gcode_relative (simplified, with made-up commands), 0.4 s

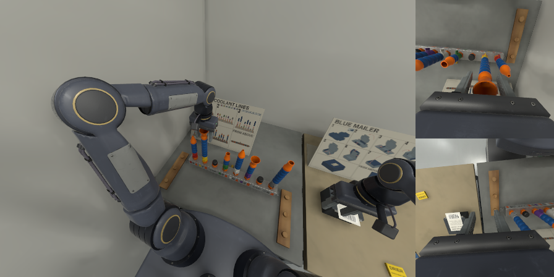R 321 -294 258, 1 0 -100, 0 100 0, 42. L 430 219 262, 0 0 -100, 0 100 0, 56. Base. Camera 43 31 742, 60 26 -75, 40 -92 0

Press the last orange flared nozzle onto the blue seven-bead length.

T1 G91 G1 X-0.4 Y0.0 Z0.1
T2 G91 G1 X-2.0 Y2.3 Z47.3
